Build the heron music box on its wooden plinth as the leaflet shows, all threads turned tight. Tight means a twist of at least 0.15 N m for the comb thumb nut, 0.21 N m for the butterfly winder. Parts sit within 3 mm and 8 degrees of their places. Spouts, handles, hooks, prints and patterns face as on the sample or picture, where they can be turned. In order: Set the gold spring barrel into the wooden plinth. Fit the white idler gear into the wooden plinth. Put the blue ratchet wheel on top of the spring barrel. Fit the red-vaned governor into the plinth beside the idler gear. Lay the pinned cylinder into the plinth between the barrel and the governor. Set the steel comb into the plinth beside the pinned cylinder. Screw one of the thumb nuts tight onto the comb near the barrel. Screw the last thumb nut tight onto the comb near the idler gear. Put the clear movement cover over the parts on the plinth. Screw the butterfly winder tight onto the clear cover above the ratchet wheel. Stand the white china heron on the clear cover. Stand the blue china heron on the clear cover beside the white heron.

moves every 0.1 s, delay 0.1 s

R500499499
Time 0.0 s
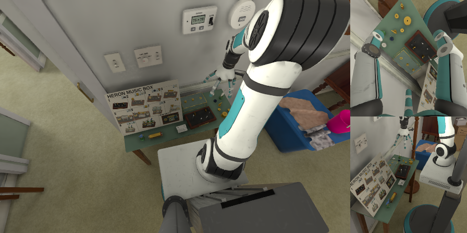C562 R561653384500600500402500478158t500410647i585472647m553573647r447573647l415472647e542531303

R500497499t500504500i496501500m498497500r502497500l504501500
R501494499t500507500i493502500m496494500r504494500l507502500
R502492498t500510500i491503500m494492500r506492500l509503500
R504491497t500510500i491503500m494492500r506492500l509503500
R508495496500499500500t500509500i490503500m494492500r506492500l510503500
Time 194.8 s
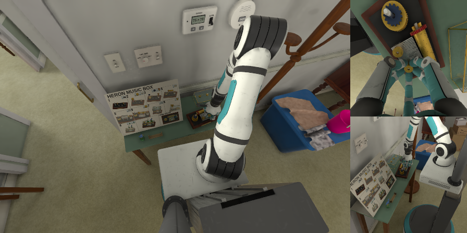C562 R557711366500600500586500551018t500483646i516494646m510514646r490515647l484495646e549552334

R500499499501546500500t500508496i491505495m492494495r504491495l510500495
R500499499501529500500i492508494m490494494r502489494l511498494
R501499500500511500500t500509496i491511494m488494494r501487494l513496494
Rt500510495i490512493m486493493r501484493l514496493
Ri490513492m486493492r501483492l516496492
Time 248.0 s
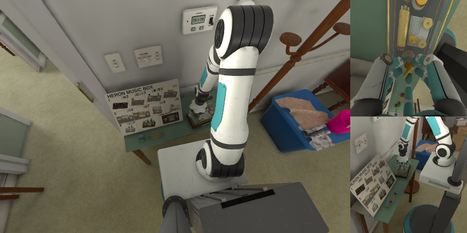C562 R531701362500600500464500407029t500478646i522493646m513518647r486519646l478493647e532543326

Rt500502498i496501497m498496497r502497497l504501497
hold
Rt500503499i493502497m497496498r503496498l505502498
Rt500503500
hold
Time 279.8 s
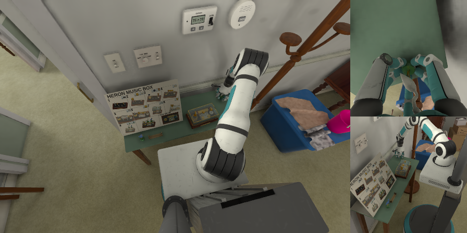C563 R589722415500600500589500546027t500478645i521493645m513518644r487518644l480493645e564585349

R495473495501501500500
R490465490500503500500
R483462482500505500500
R476465474500506500500
R471470469500507500500
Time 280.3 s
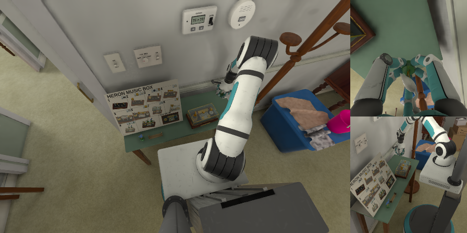C563 R585708411500600500591500542027t500478645i521493645m513518644r487518644l480493645e561571344

R468476466499508500500
R466481464499509501500
R466484463500509501500
R466486462500509500500
R465488462499510500500
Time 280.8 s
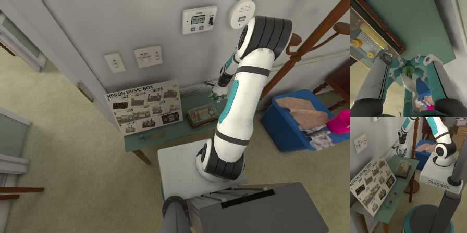C562 R566695391500600501596500527027t500478645i521493645m513518644r487518644l480493645e551552333

R465489463499510500500
R466490464500509501500
R470493467500508501500m495492496r505491495l511505494
R476497473499506500500
R484502482499504500500
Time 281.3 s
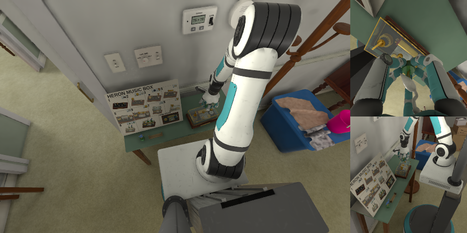C562 R549690372500600501599500510028t500478645i521493645m513518644r487518644l480493645e542540321

R492505491
R498506496500501501500
R500505498
hold
hold
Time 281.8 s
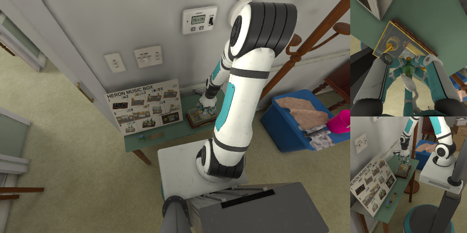C562 R545693368500600500600500507028t500478645i521493645m513518645r487518644l480493645e540540321

hold
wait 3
R501500500
hold
R501499499
hold
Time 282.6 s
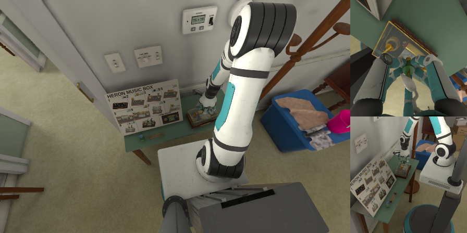C562 R545693369500600500600500507028t500478645i521493645m513518645r487518644l480493645e540540322

R501499499
hold
R500501499
R500503499500499500500
R500504499i488504493m494493496r505491496
R500503499
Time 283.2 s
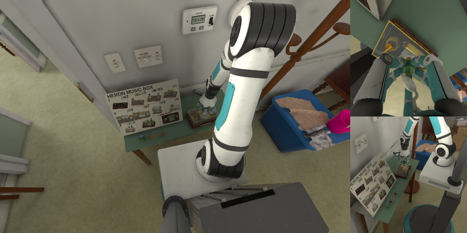C562 R545694369500600500600500508028t500478645i521493645m513518645r487518644l480493645e540541322

R500503499
R501504499
R501504499
R500503499
R500504500
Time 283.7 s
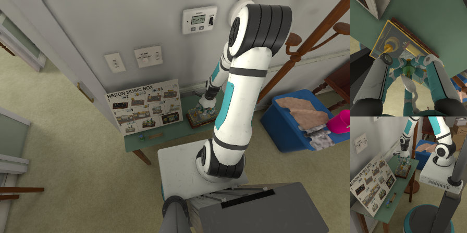C562 R545696369500600500600500508028t500479644i520493644m513518645r487518645l480493645e540542324

R501505500r507491494
R501504499
R500503498
hold
hold
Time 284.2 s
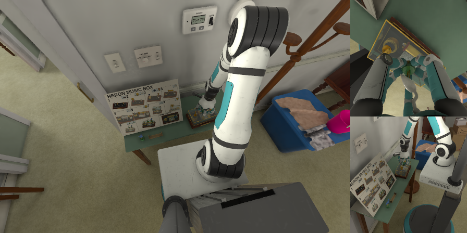C562 R545699369500600500600500508028t500479644i521493644m513518645r487518645l480493645e540544326

hold
Rt500504498i491503496m497494497r504493496l508504496
R501499500t500501499i497501499m499498499r502498499l503501499
R501498500t500499500i501500500m500501500r500501500l499500500
hold
R500498499t500499500m500501500r499500500l499500500
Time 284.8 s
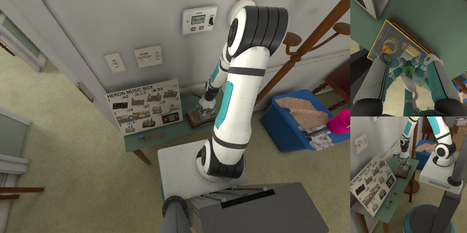C562 R545699369500600500600500508030t500477645i522493645m514519645r486519645l478493645e540544326

R500497499t500499500i501500500r499500500
Rt500497500i503499500m502502500r498502500l497499500
Rt500494500i506498500m504505500r496505500l493498500
Rt500493501i506498501m504505501r496506501l493498501
Ri505498501m503504501
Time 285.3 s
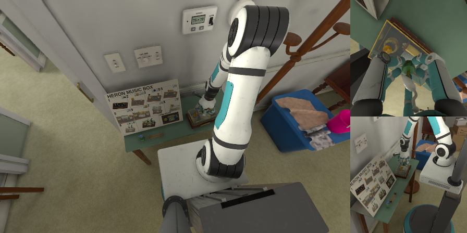C562 R545698369500600500600500508039t500473645i526492645m516522645r484522645l474491645e540543325

Rt500497501i504499501m502503501l497499501
Rt500498501
Rm501501501
hold
hold
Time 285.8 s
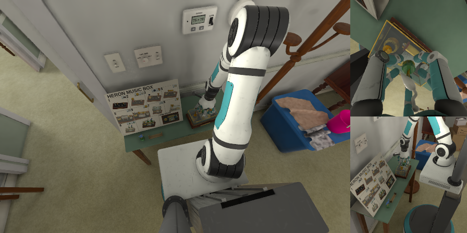C562 R545698369500600500600500508048t500468646i530490646m519526647r481525646l470490646e540543325

hold
Ri500500501
R501496499
R501489499
R500479499
R500468499
R495462499500499500500
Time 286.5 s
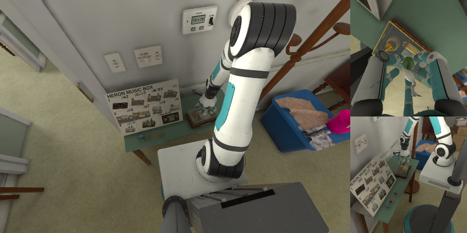C562 R545692369500600500600500508048t500468646i531490647m519526647r481525646l470490646e540540322

R485463499500497500500
R471471499500496500500
R458482499500495500500
R451490497500495500500
R449495491500496500500
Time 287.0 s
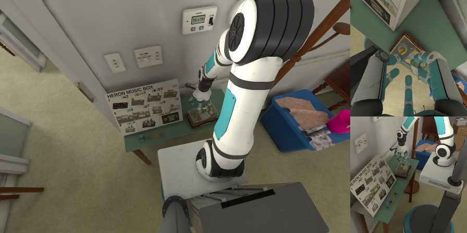C562 R531677369500600501599499514048t500468646i531490647m519526647r481525646l470490646e534532308

R449498484500498501500t500497501i503499500m502503500r498503501l496499501
R450499479
R452500477t500497500r498503500l497499500
R453500476500502501500m501501500
R453501474
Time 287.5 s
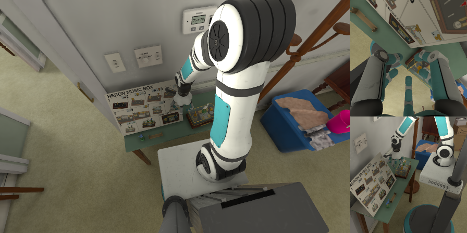C562 R503676359501600501599499517054t500465647i533489647m521529647r480528647l467489647e524531303

R453502474499502501500
R454503474
R454505474
R454506475500499501500
R454508476500498501500
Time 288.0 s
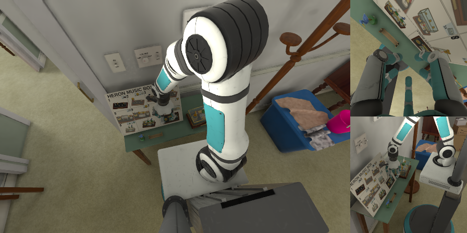C562 R480678346501600500599499514055t500464647i533489647m521529647r479529646l466489646e514531299

R454510476500497501500
R453511476500496501500
R454513477500495501500
R455516478499494501500
R458518480499494501500
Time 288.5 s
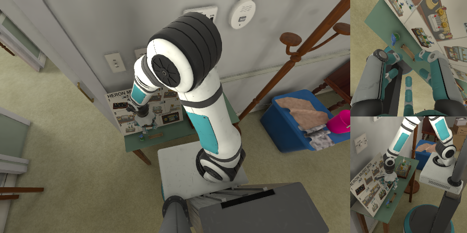C562 R452684333501600501598499522055t500464647i533489647m521529647r479529646l466489646e500536298

R465520483500495501500
R477521488500496501500
R490519494
R498514498
R501508500
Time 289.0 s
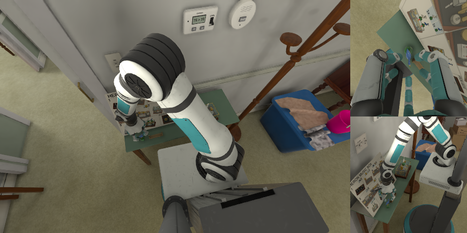C562 R439695326501600500596499529055t500464647i533489647m521529647r479529646l466489646e486545299

R501504500
hold
hold
hold
R501506500
R501515500
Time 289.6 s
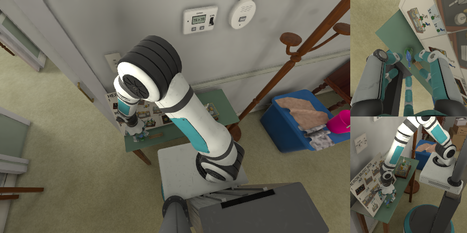C562 R439697326500600500596500529055t500464647i533489647m521529647r479529646l466489646e484546300

R500523500
R500528500
R501530499
R502528499
R502524499
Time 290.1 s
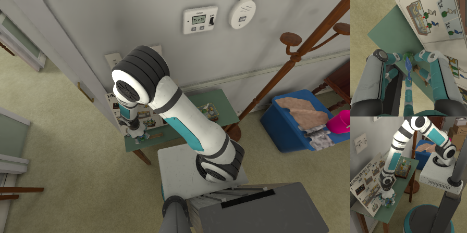C562 R438710326500600500596500529055t500464647i533489647m521529647r479529646l466489646e477555305

R501520500
R501516500
R501512499
R501508499
R501504499
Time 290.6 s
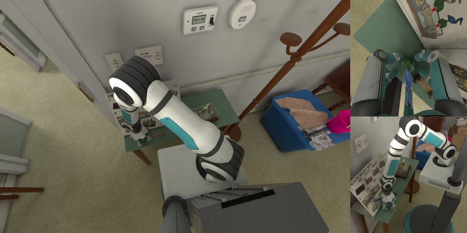C562 R438721326500600500596500529055t500464647i533489647m521529647r479529646l466489646e471563308

R501501500
hold
Rt500502500i498501500m499498500r501499500l501500500
Rt500505500i494502500m497495500r503496500l505501500
Rt500508500i491503500m495493500r505493500l508503500
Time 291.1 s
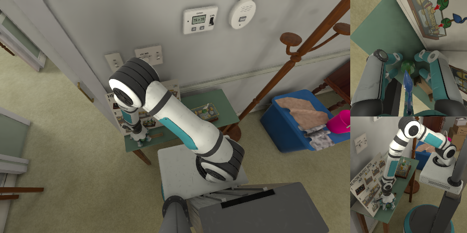C562 R438722326500600500596500529053t500465647i533490647m520528647r480528646l467489646e471564308

Rt500510500i489503500m493491500r506492500l510504500
Rt500505500i494502500m496495500l505502500
Rt500505500i495501499m496495499r503496500l505501500
Rt500501500i497501499m499498499r501499500l502500500
Rt500505498i493502497m496494497r503496498l506502497
Rt500501500i499500500m499499500r501499500l501501500
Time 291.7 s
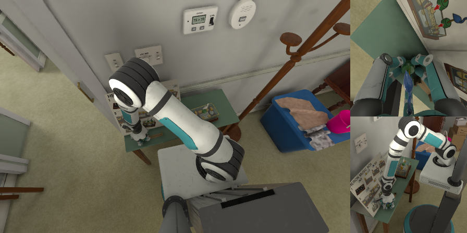C562 R438722326500600500596500529032t500476647i522493647m514519647r486520647l477492647e471564308

Rt500502499i497501499m498498499r502497499l503501499
Rt500506497i492503496m495493496r505493496l509503496
Rt500510495i486505492m492488492r508488493l515504492
Ri486505492m491488492r508488493l515505492
Rm492489493l514504493
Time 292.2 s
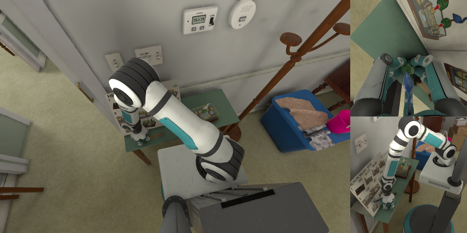C562 R438722326500600500596500529028t500478646i520494646m513517645r487518646l478493646e471564308

Ri487504493r508490494
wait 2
R502491499
R505482500
R517475502500499500500
R531472504500498500500
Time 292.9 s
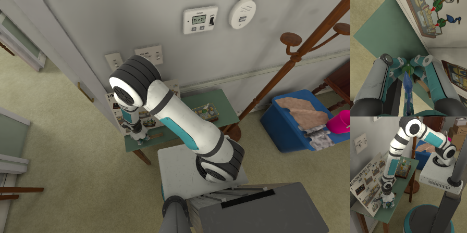C562 R439719326500600500596500529027t500478645i519494645m512517645r487518645l478493646e473561307

R543473506500497500500
R550476507500496500500
R553478508500496500500
R553480509500496499500
R553481510500496499500
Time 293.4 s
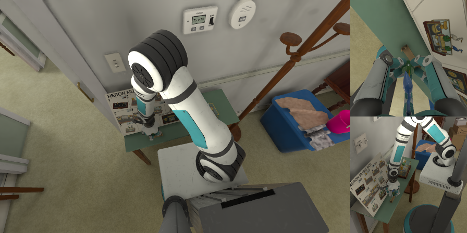C562 R461705330499600500594501534027t500478645i519494645m512517645r487518645l478493646e489547308

R552481512500497499500
R551480515
R550479518
R548477521500501499500
R546476525500503499500
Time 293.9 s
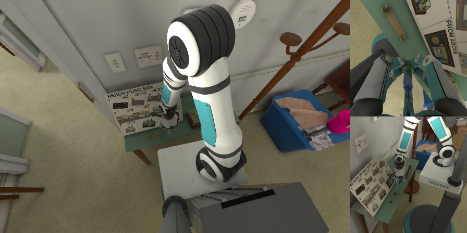C562 R489695338500600500592500538027t500478645i519494645m512517645r487518645l478493646e509537309

R543476530500505499500
R540475533500506499500
R539475534500504499500
R541476533
R544478531500499499500
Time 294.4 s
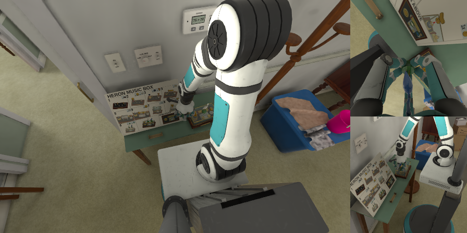C562 R509683352500600499595500531027t500478645i519494645m512517645r487518645l478493646e525531305

R546479528500495499500m492490494r509490493l515503493
R549482524501489499500
R551485520501484499500
R553490517500481500500
R553497514500479500500
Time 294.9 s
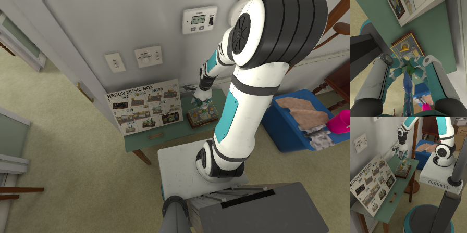C562 R533673367500600500591500542027t500478645i519494645m512517645r487518645l479493646e535530303

R548512512500480499500
R539526510500482499500
R525537507500488499500
R513540503500494499500
R504534500
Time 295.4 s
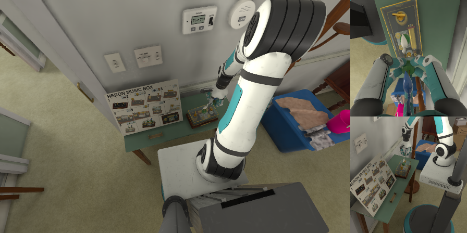C562 R558681374500600499570501571027t500478645i519494645m512517645r487518645l479493646e544537315

R501523499
R500513499
R500506499
R500502499
hold
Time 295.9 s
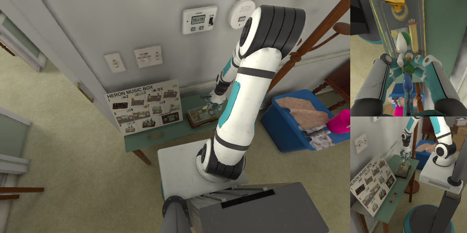C562 R560693374501600499569500572027t500478645i519494645m512517645r487518645l479493646e547543324

hold
hold
R499501499
R499503499
R499504499
R499503500501499501500
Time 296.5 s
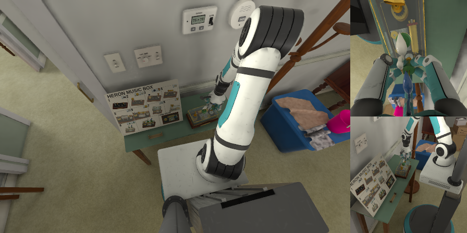C562 R559694374501600499569500572027t500478645i519494645m512517645r487518645l479493646e547543324

R500503499
R500503499500500500500
R500504499
R500504499
R501504499
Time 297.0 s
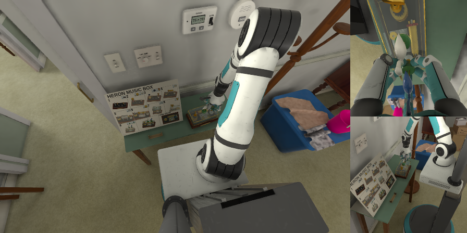C562 R559696374500600500568500573027t500478645i519494645m512517645r487518645l479493646e547545326

R500505499
R500505499
R500503499
hold
R500500499
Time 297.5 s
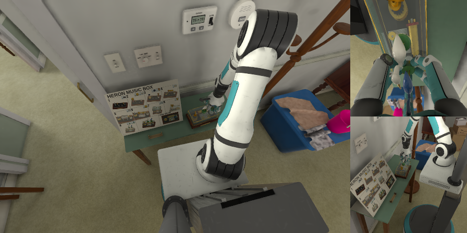C562 R559699374500600500568500573027t500478645i519494645m512517645r487518645l479493646e548546328

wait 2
Rt500507497i490502495m494493496r507493496l511503495
Rt500502500i497501499m498497499r502497499l504501499
R500499499t500499500i501500500m500501500r499500500l499500500
hold
Rt500499499m500501499r500501499
Ri501500500m501500500l500499500
Rt500497500i503499500m502502500r499502500l498499500
Rt500493500i509497500m505507500r496506500l493497500
Rt500489501i512496501m507510501r493510501l489496500
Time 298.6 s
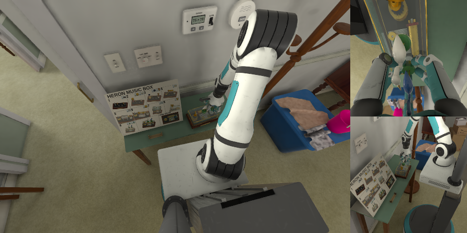C562 R559699374500600500568500573032t500476645i522493646m514519646r486520645l476492646e548546328

R500499499t500489501i512496501m507510501r493510501l489496500
Rt500492501m505507501
Ri505498500l496499500
hold
Rm501501500
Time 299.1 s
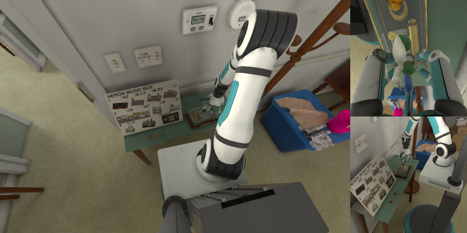C562 R559699374500600500569500573059t500462647i536488647m522530647r478530647l464488646e548546328

hold
hold
R500499499
R500498499
R500497499
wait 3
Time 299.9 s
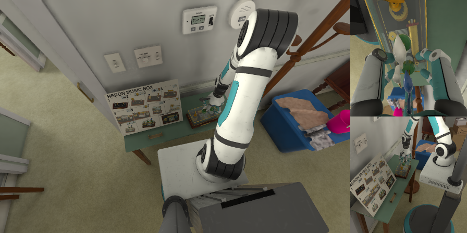C562 R559698374500600500568500573060t500462647i537488647m523531647r478531647l464488646e548546327

R500494499
R500487499
R501480499
R501475499
R500468499
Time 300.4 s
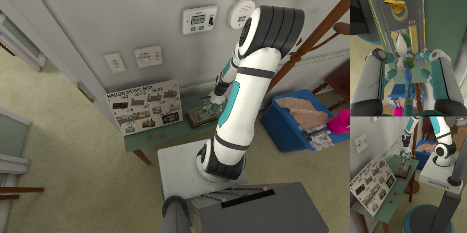C562 R559692374500600500568500573060t500462647i537488647m523531647r478531647l464488646e547543324

R500462500
R500458500
R502457499
R511460497
R521465497
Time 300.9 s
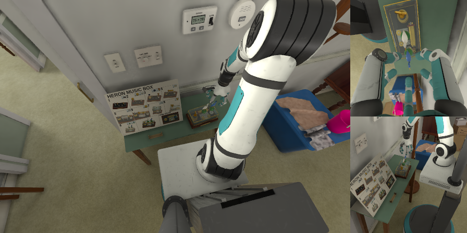C562 R559673374500600500568500573060t500462647i537488647m523531647r478531647l464488646e544534309

R529475496
R532483496
R528490497
R520495498
R512497498
